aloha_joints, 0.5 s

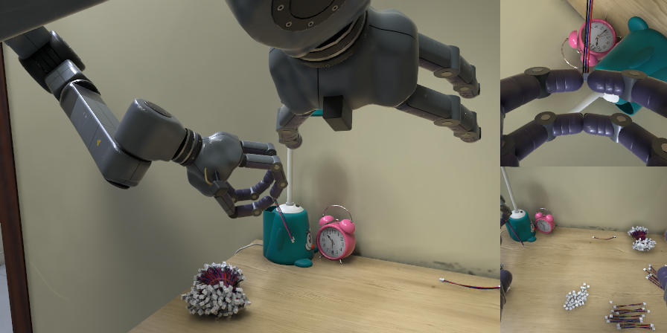R joints -14 31 25 117 87 -67 33, 612 -361 327, 65 64 -41, 73 -68 10, 151, tips 22 -87 176, 22 87 176, -22 87 176, -22 -87 176. L joints 38 29 -91 95 -23 -74 77, 652 16 150, 86 10 -50, -49 40 -77, 3, tips 22 12 155, 22 -10 156, -22 -7 155, -22 8 155. Torso joints 783. Camera 337 -785 373, 31 93 -20, 95 -32 -1
[0.671, 0.502, -1.592, 1.652, -0.401, -1.288, 1.336, 0.02, 0.022, 0.012, 0.155, 0.022, -0.010, 0.156, -0.022, -0.007, 0.155, -0.022, 0.008, 0.155, -0.248, 0.547, 0.439, 2.043, 1.514, -1.167, 0.576, 1.00, 0.022, -0.087, 0.176, 0.022, 0.087, 0.176, -0.022, 0.087, 0.176, -0.022, -0.087, 0.176, 0.783]

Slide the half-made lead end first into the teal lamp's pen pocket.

[0.757, 0.564, -1.775, 1.640, -0.645, -1.404, 1.108, 0.00, 0.022, 0.008, 0.153, 0.022, -0.004, 0.153, -0.022, -0.003, 0.153, -0.022, 0.003, 0.153, -0.248, 0.548, 0.440, 2.045, 1.514, -1.168, 0.579, 1.00, 0.022, -0.087, 0.176, 0.022, 0.087, 0.176, -0.022, 0.087, 0.176, -0.022, -0.087, 0.176, 0.782]
